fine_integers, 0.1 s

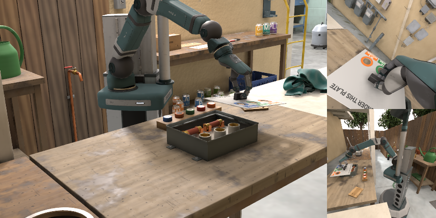R 445 545 141, 1 5 -100, 62 79 4, 7, tips 15 33 124, 21 55 125, 7 56 125. Base. Camera 1771 571 511, -93 -21 -30, -21 98 -3
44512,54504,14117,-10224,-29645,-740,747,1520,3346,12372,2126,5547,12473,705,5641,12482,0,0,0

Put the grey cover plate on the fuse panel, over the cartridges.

47861,50651,14598,-10376,-30142,-542,0,2011,7132,10352,1916,3163,11162,533,4258,11708,2,0,-5
